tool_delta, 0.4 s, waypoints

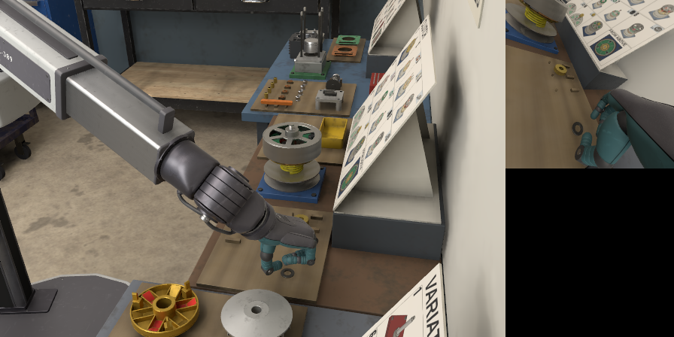R 42 628 741, 4 100 1, 90 -4 43, 12, tips 17 26 104, 18 69 105, 6 37 87, -9 31 78, -19 32 70. Base. Camera 660, -2 50 87, 100 4 0

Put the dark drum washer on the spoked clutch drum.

R509498529500500500501t500499500i500500500m500500500r500500500l500500501 B500500500
